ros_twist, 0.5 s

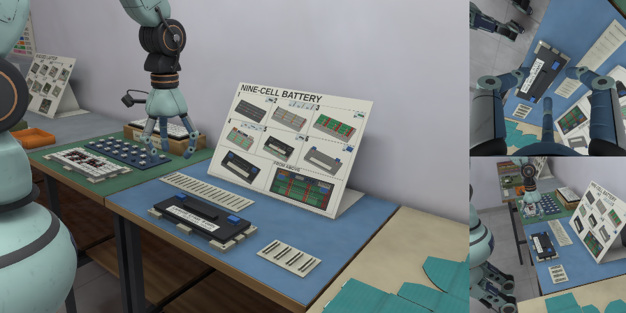R 322 -3 158, 1 0 -100, 100 5 1, 66, tips 0 -41 147, 35 21 147, -36 21 147. Base. Camera -168 -658 442, 69 63 -34, 68 -73 2

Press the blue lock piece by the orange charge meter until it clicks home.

finished: true
